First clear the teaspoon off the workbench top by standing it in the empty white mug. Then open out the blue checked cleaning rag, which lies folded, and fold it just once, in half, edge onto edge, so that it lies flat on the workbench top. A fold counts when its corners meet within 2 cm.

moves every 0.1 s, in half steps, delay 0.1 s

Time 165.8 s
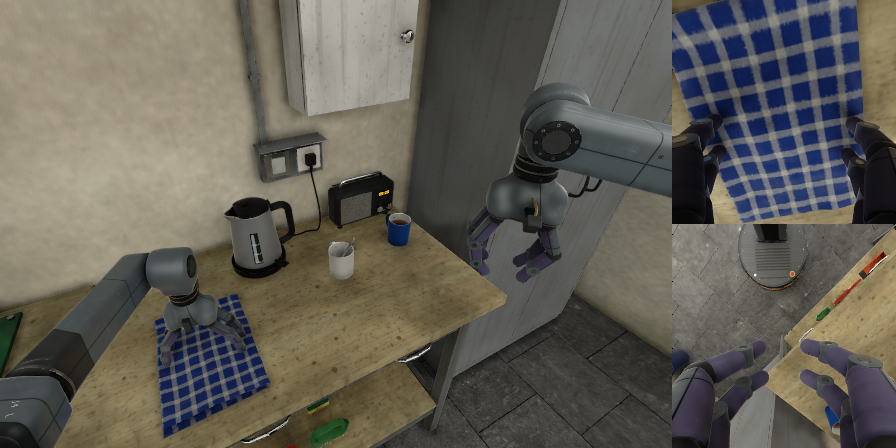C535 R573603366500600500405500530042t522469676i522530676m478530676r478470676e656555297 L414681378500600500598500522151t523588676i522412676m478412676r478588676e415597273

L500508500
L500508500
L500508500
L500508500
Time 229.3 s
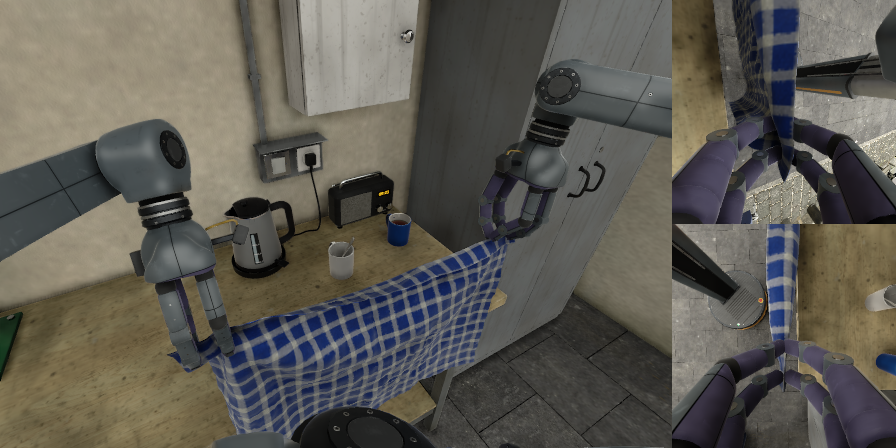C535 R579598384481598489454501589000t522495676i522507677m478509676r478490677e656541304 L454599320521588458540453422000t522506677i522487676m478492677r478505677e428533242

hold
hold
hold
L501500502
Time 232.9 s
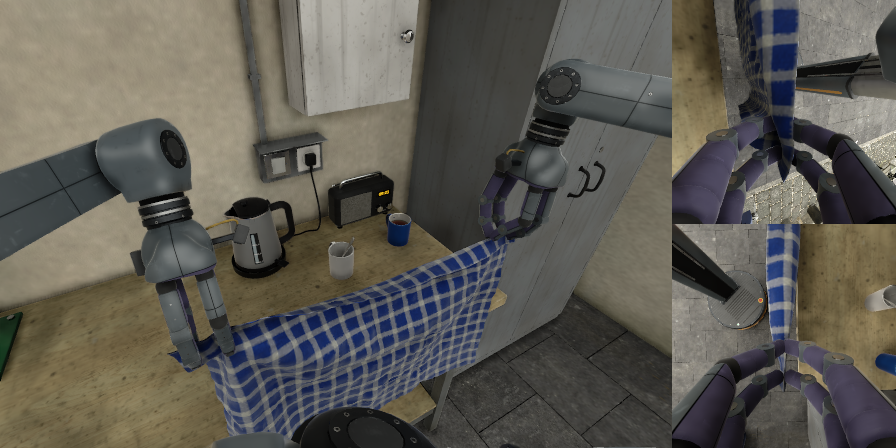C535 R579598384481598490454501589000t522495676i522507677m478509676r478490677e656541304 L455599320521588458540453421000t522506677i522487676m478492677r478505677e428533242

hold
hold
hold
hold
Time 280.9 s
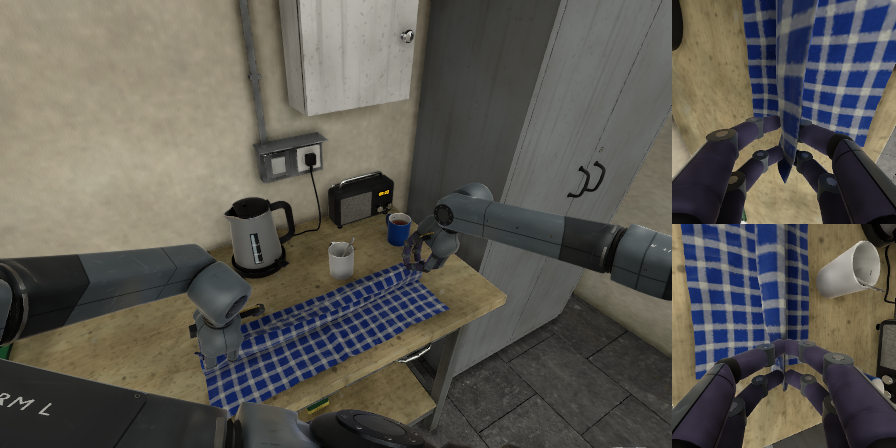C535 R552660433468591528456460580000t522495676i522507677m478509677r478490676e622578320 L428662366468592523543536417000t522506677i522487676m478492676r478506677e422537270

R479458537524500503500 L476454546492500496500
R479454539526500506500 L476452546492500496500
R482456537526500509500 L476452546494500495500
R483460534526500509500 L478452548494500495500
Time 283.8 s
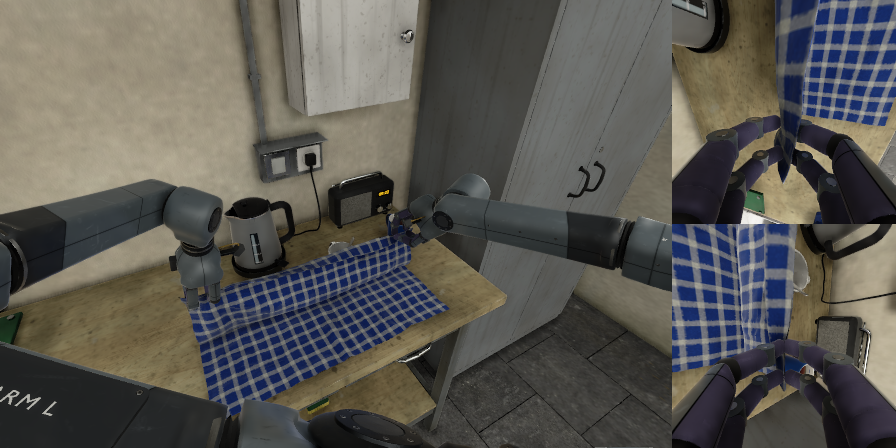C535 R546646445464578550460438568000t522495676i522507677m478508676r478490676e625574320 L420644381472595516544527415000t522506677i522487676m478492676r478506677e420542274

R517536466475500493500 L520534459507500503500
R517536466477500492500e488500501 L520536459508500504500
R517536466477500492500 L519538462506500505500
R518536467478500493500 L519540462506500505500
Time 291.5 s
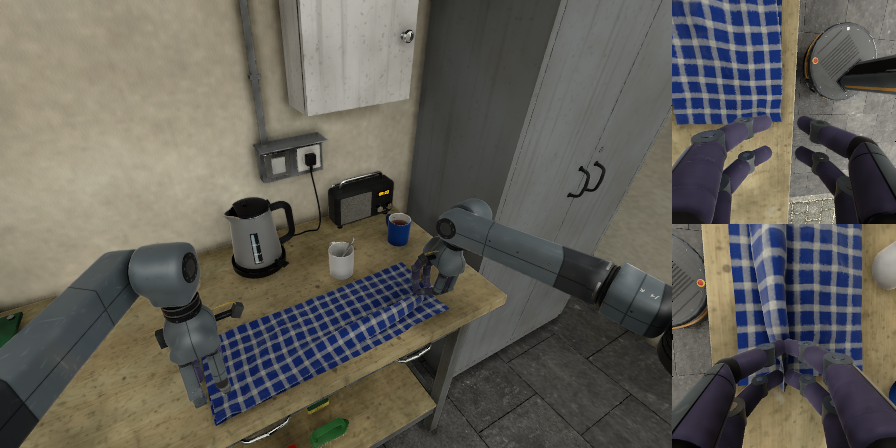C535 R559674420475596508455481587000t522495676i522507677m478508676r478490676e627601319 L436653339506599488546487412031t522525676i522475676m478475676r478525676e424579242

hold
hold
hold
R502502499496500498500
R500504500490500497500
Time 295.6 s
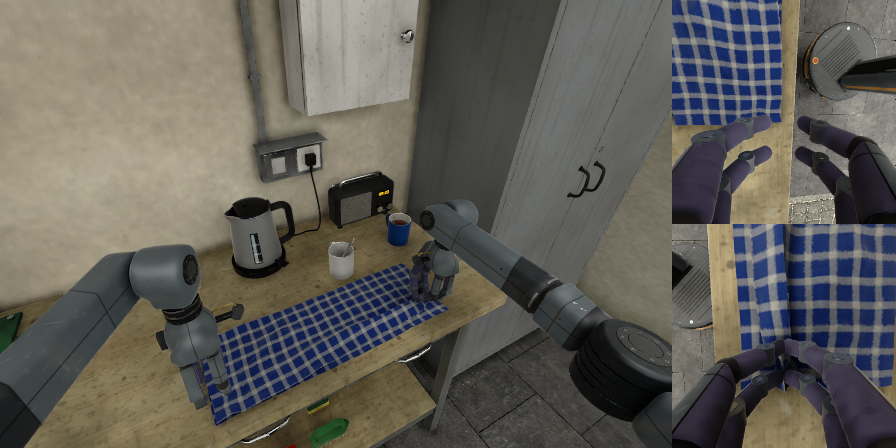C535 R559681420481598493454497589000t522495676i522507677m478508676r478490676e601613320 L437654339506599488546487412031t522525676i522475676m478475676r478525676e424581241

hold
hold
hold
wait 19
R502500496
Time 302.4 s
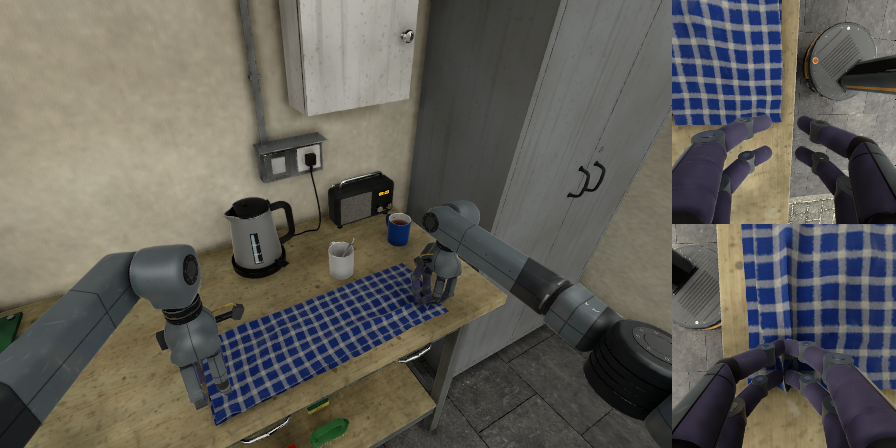C535 R560681417481598490454500589000t522495676i522507677m478508676r478490676e607614320 L436654339506599488546487412031t522525676i522475676m478475676r478525676e424581241

R500506500
R500508500
R500510500
R500500500
hold
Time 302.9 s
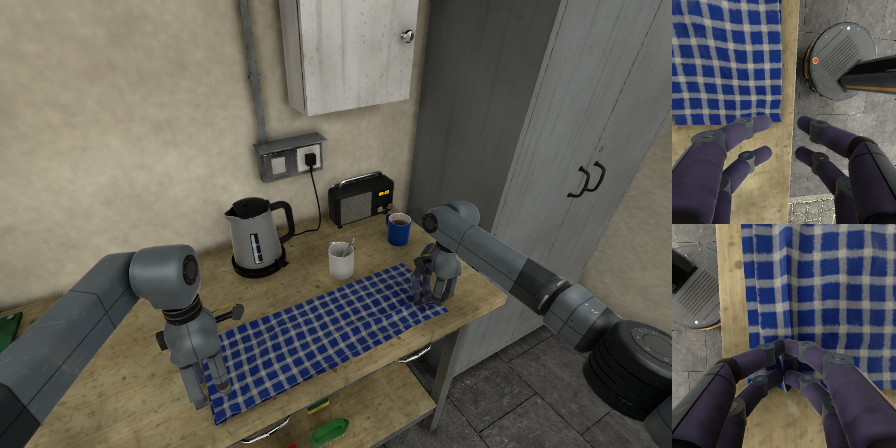C535 R560681417482598491454500589000t522495676i522507677m478508676r478490676e607614320 L436654339506599488546487412031t522525676i522475676m478475676r478525676e424580241

hold
hold
hold
hold
hold
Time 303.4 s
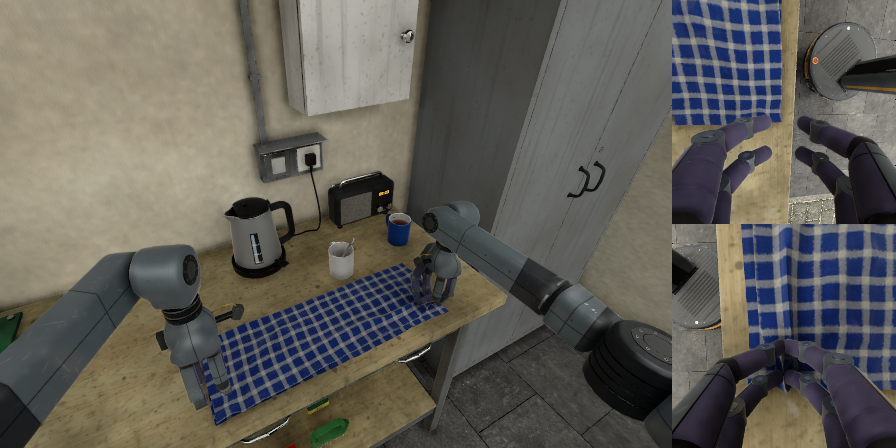C535 R560681417481598491454500589000t522495676i522507677m478508676r478490676e607614320 L436654339506599488546487412031t522525676i522475676m478475676r478525676e424581241

hold
hold
R502504499
R502508499
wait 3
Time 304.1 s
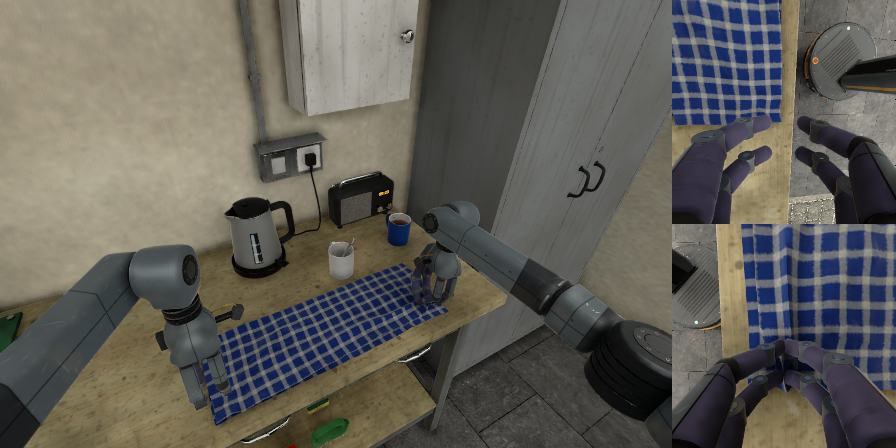C535 R560681417482598491454500589000t522495676i522507677m478508676r478490676e607614320 L436654339506599488546487412031t522525676i522475676m478475676r478525676e424580241

Rt500533478i500451464m500454467r500547467
Rt500522485i500464475m500466477r500535477
R502508496t500497496i500495492m500495493r500506493
R504508495t500477499i500521498m500520499r500482499
R505506494t500478501i500526500m500525501r500476501
R505504494t500479503m500528503r500473503
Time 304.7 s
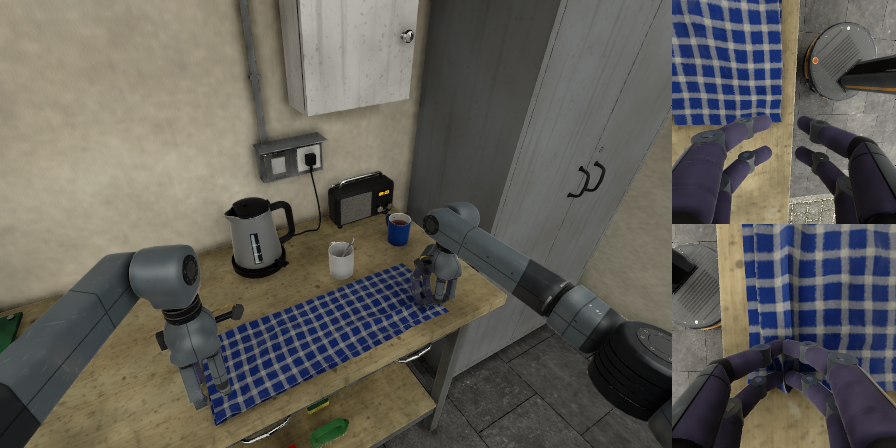C535 R561682416482598491454500589000t522489674i522508673m478510673r478490673e610615320 L436654339506599488546487412031t522525676i522475676m478475676r478525676e424581241

R501506492t500490501i500516502m500523502r500476502
R503508493t500496500i500509501m500517501r500481501
R504508495m500514501r500484501
R503508493i500501500r500492501
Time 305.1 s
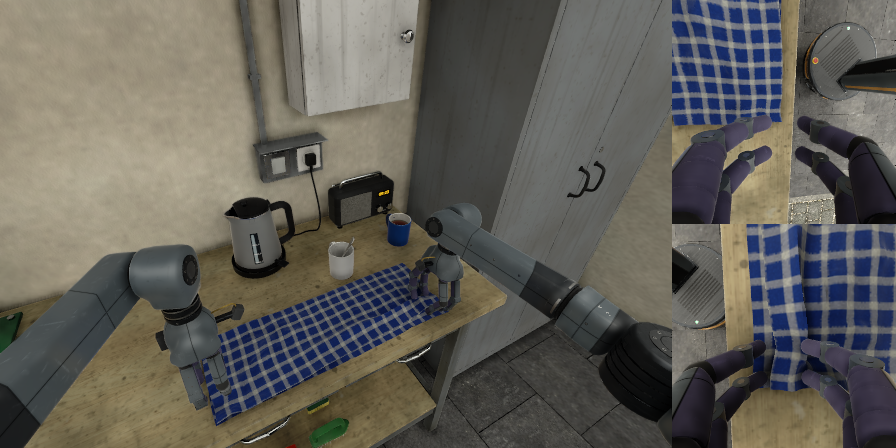C535 R561682415482598491454499589046t522468676i522534676m478536675r478463675e615616320 L436654339506599488546487412031t522525676i522475676m478475676r478525676e424581241

R504510492i500498500m500507502r500496502
R504510492m500504502r500498502
R504510492m500501502r500498502
R504510492m500499502r500498502
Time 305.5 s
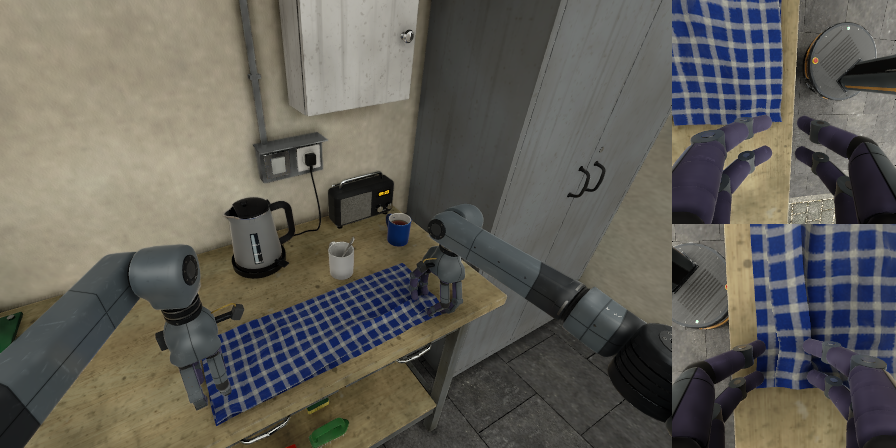C535 R562682414482598492454499589046t522468676i522533676m478541675r478463675e618616320 L436654339506599488546487412031t522525676i522475676m478475676r478525676e424581241

R504510492m500496502r500498502
R504510492m500494501r500498502
R504512492m500492500
R503512493m500490500r500498501
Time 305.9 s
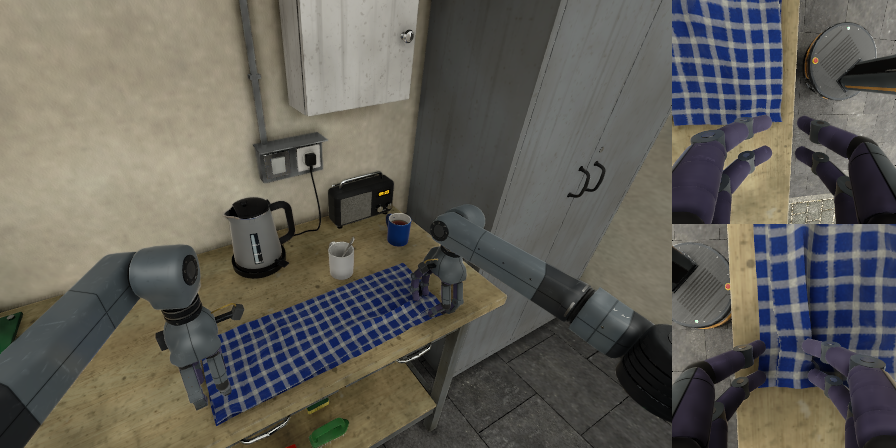C535 R562681413481598492454498589045t522468676i522532676m478541677r478466676e622617320 L436654339506599488546487412031t522525676i522475676m478475676r478525676e424581241

Rm500490499
Rm500491499r500497501
Rm500492499
Rm500493499r500497501
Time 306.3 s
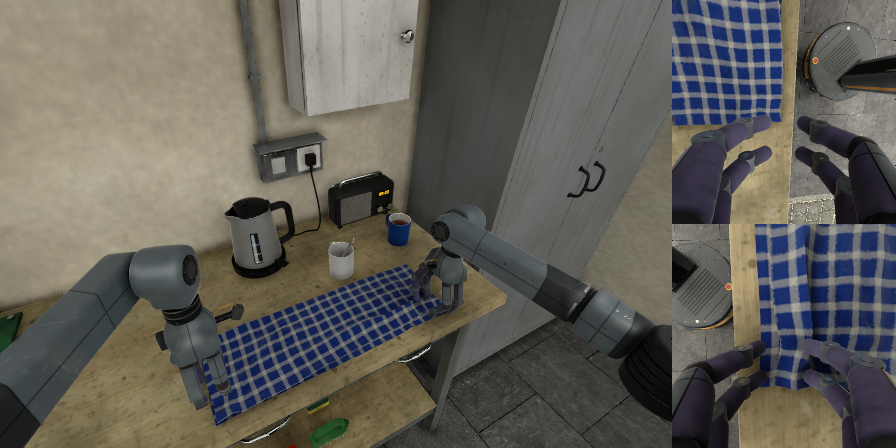C535 R563681413482598492454499589045t522468676i522532676m478534676r478467676e622617320 L436654339506599488546487412031t522525676i522475676m478475676r478525676e424581241

hold
hold
Rm500498500
hold
R502510496m500499500
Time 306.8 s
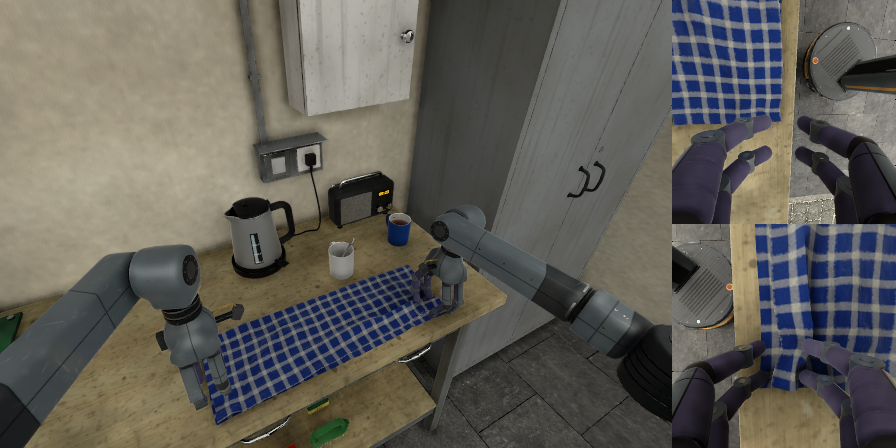C535 R563682412482598491454499589045t522468676i522532676m478529676r478468676e621617320 L436654339506599488546487412031t522525676i522475676m478475676r478525676e424581241

R504508495m500500501
R504508492
R505508489i500499500m500501500
R506508488r500496501
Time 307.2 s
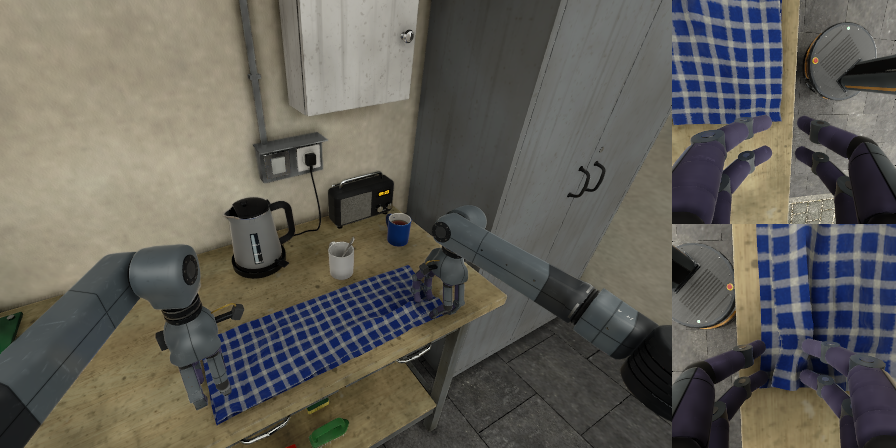C535 R563681411482598492454499589045t522468676i522532676m478531676r478468676e624617320 L436654339506599488546487412031t522525676i522475676m478475676r478525676e424581241

R507508490
R506508491
hold
R502506496
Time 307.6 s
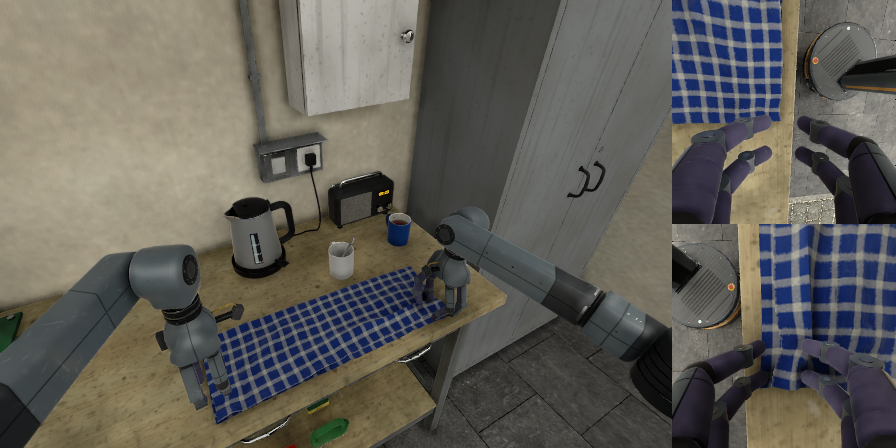C535 R564682410482598491454499589044t522468676i522532676m478532676r478468676e627618319 L436654339506599488546487412031t522525676i522475676m478475676r478525676e424581241

Rm500500501r500495501
Ri500501500
R500498500500500500500
R502496499
R500490497497500500500r500499500
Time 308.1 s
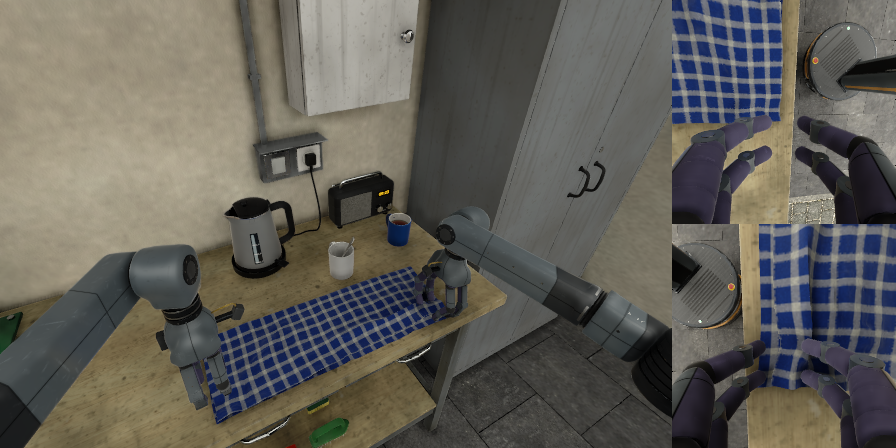C535 R564681410482598491454499589045t522468676i522532676m478532677r478464677e627618319 L436654339506599488546487412031t522525676i522475676m478475676r478525676e424581241

R500476497m500500499r500503499
R499464498
R500462500r500503499
R500470500
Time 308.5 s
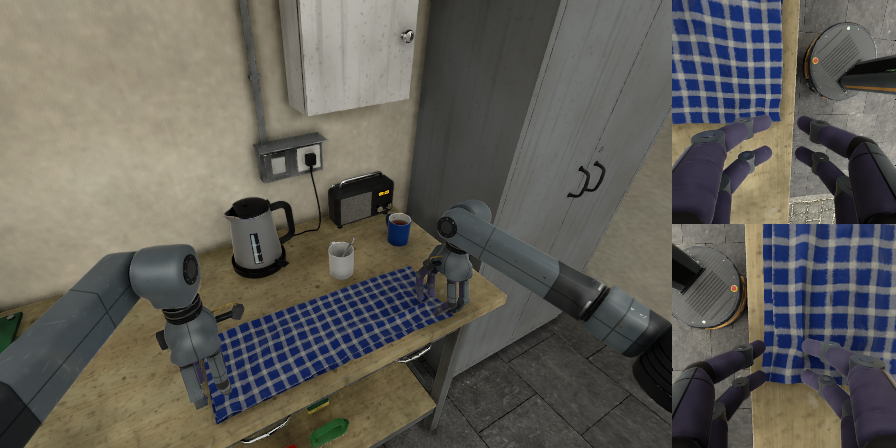C535 R564675409482598490454500589045t522468676i522532676m478532676r478466676e627616320 L436654339506599488546487412031t522525676i522475676m478475676r478525676e424581241

R500484500
Rr500501500
hold
hold
R494502502503500498500
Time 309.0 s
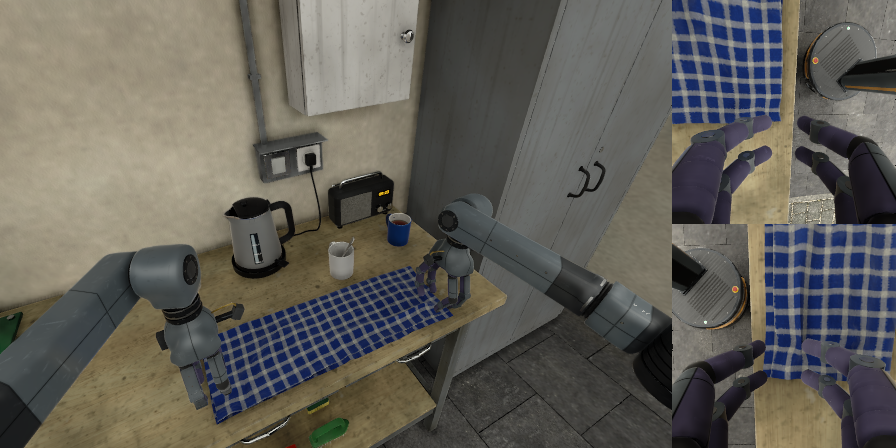C535 R564672410482598490454500589045t522468676i522532676m478532676r478468676e626614320 L436654339506599488546487412031t522525676i522475676m478475676r478525676e424581241

R488504504505500494500
R479508505506500488500
R472510505507500485500
R467512506508500484500
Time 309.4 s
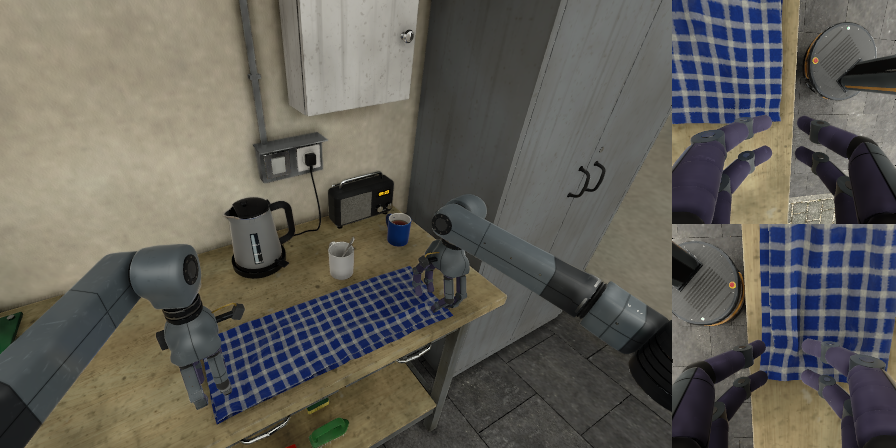C535 R562673411487599493454500589045t522468676i522532676m478532676r478468676e624614320 L437654339506599488546487412031t522525676i522475676m478475676r478525676e424581241

R471514508508500484500
R479520505508500487500
R485524503506500491500
R491524501
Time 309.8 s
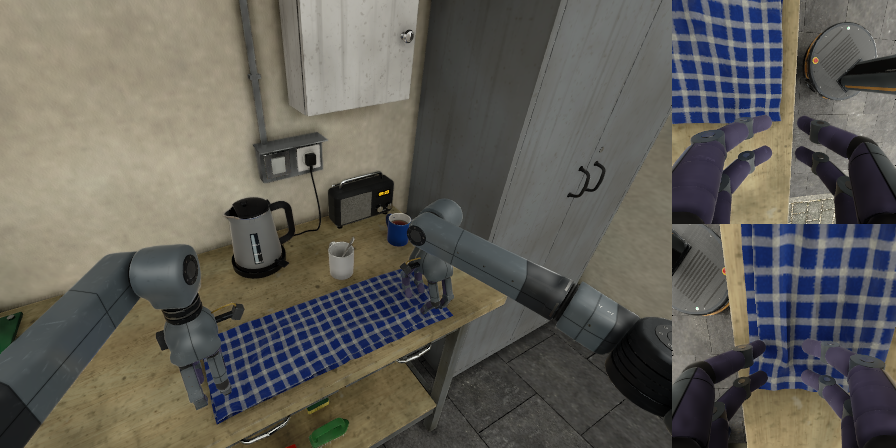C535 R555678412499600499454500589045t522468676i522532676m478532676r478468676e614614321 L436654339506599488546487412031t522525676i522475676m478475676r478525676e424581241

R498522501
R500518500e502502499
R500512500
R500508500
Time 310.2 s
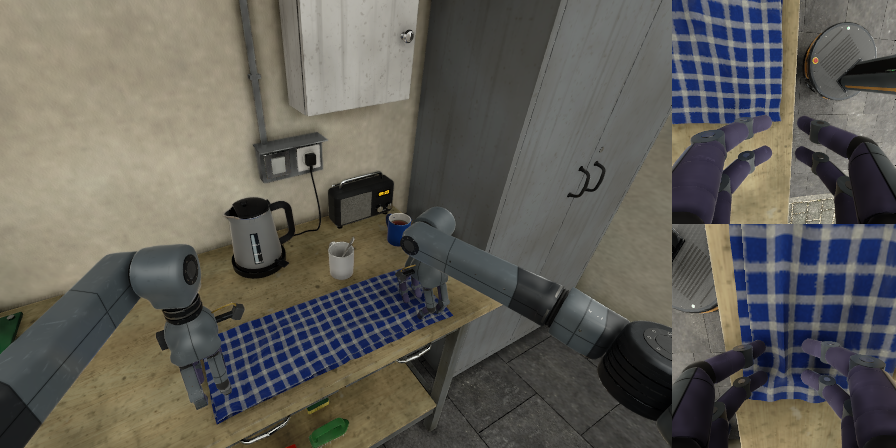C535 R555682412500600500454500589045t522468676i522532676m478532676r478468676e613615321 L437654339506599488546487412031t522525676i522475676m478475676r478525676e424580241

R502508499
hold
hold
Rt500483500i500499500r500485500
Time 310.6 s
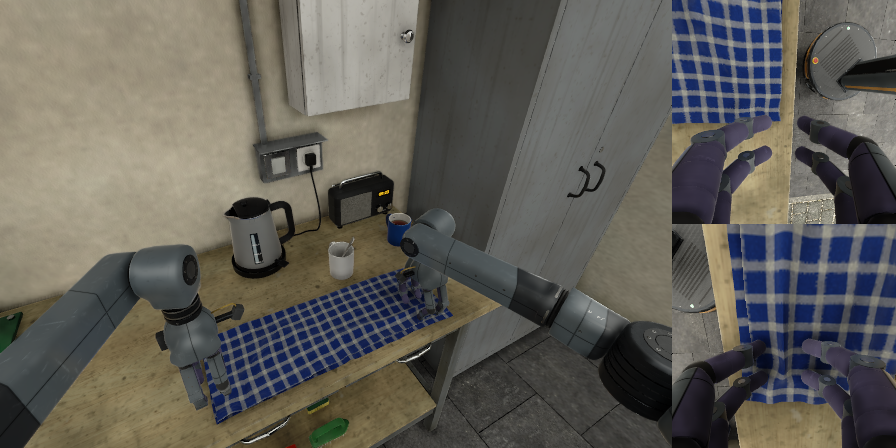C535 R555683412500600500453500589045t522468676i522533676m478532676r478468675e613615320 L436654339506599488546487412031t522525676i522475676m478475676r478525676e424580241

hold
Rr500484500
Rr500490501
hold
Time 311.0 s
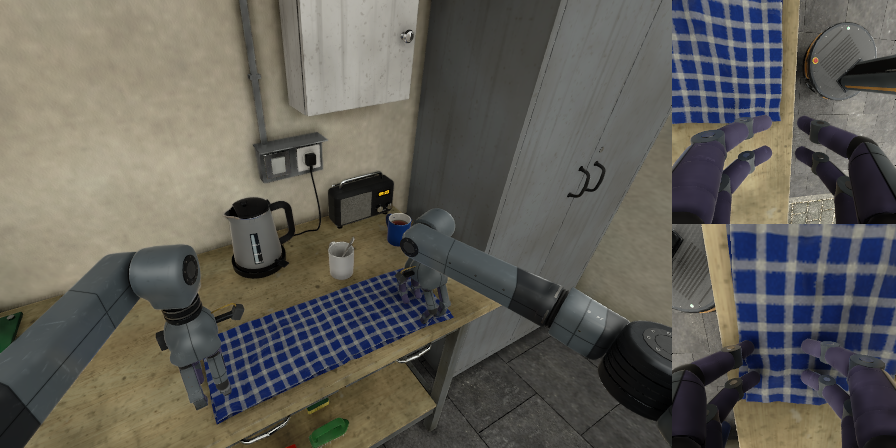C535 R555683413500600500453500589059t522453676i522532676m478532675r478457675e613615321 L436654339506599488546487412031t522525676i522475676m478475676r478525676e424580241

hold
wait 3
R502496499
R502486499
R502470499
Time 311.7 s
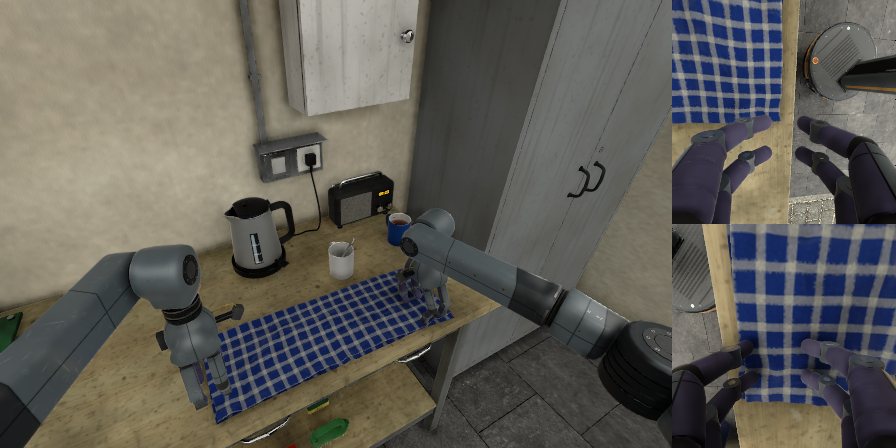C535 R555682412500600500453500589060t522452676i522531676m478532675r478453676e613615321 L436654339506599488546487412031t522525676i522475676m478475676r478525676e424580241

R503456498
R507446493
R508464494
R504488499
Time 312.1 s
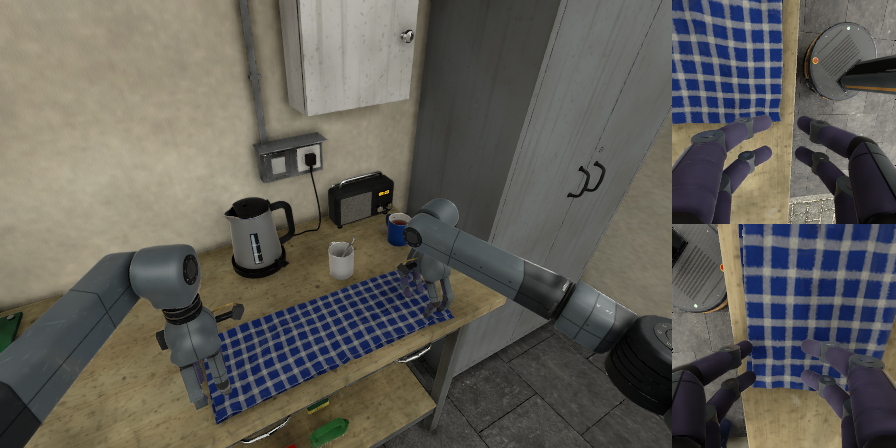C535 R556674412500600500453500589061t522452676i522532676m478532676r478452676e615612321 L436654339506599488546487412031t522525676i522475676m478475676r478525676e424580241

hold
R500500500
R507488495
R515472487
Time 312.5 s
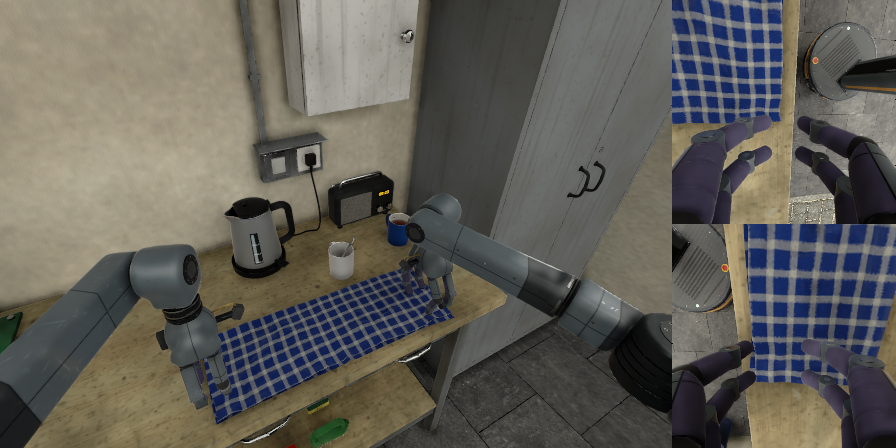C535 R556672412500600500453500589061t522452676i522532676m478532676r478452676e617611321 L436654339506599488546487412031t522525676i522475676m478475676r478525676e424580241

R525454480
R531442475
R532434472
R532434472
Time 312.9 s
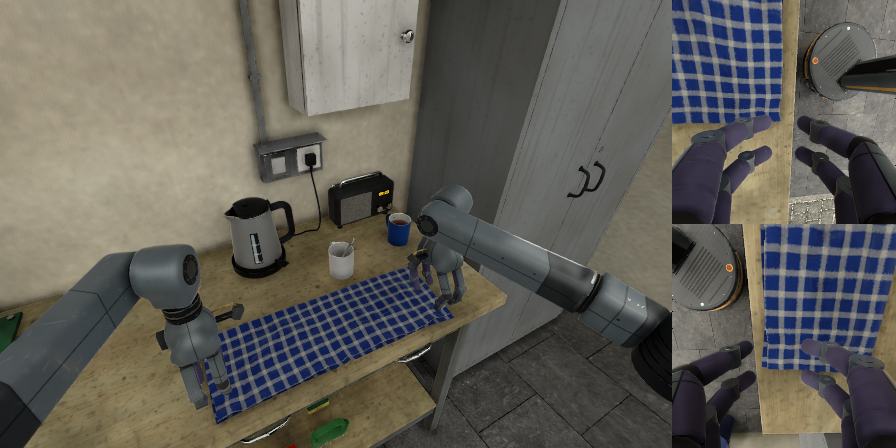C535 R561663408500600501454499589061t522452676i522532676m478532676r478452676e625608320 L437654339506599488546487412031t522525676i522475676m478475676r478525676e424580241

R529444475e537472493
R522458482
R513476491
R505492497
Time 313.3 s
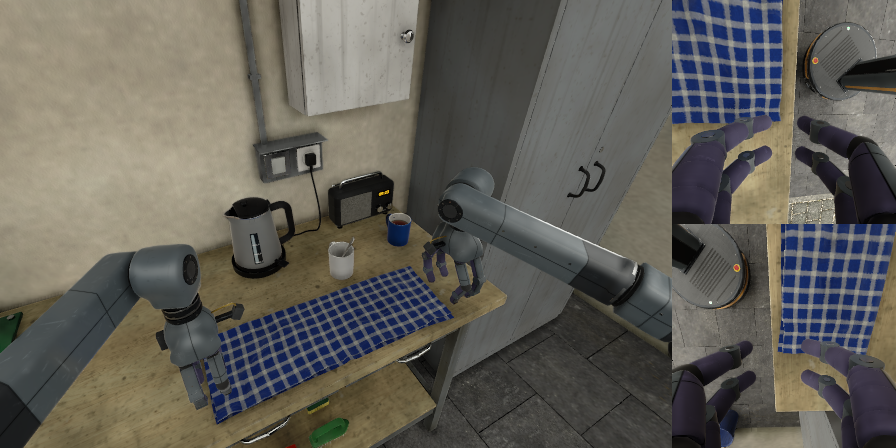C535 R567650402500600501453499589061t522452676i522532676m478532676r478452676e634603318 L437654339506599488546487412031t522525676i522475676m478475676r478525676e424580241

hold
hold
hold
hold
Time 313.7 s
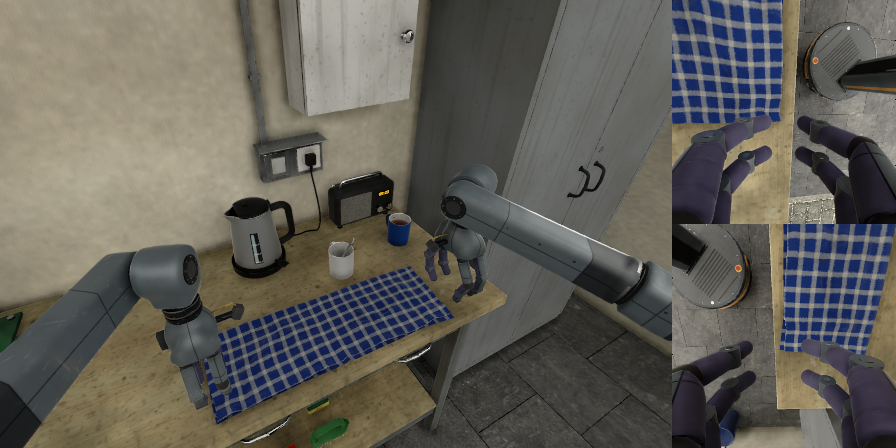C535 R567650402500600500454500589061t522452676i522532676m478532676r478452676e634603318 L436654339506599488546487412031t522525676i522475676m478475676r478525676e424580241

hold
hold
hold
hold
